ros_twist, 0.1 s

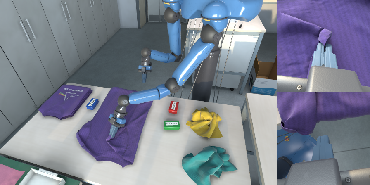R 371 -115 871, 27 34 -90, 77 -64 -1, 0. L 748 255 830, 56 32 -77, 50 -86 0, 3. Base. Camera 792 990 1713, -24 -74 -63, -92 37 -8

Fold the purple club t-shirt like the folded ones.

right_twist: {linear: {x: 0.000, y: 0.000, z: 0.000}, angular: {x: 0.00, y: 0.00, z: 0.00}}
right_gripper: {position: 0.000}
left_twist: {linear: {x: -0.001, y: 0.007, z: 0.001}, angular: {x: -0.02, y: 0.04, z: 0.01}}
left_gripper: {position: 0.018}
cmd_vel: {linear: {x: 0.000, y: 0.000}, angular: {z: 0.00}}
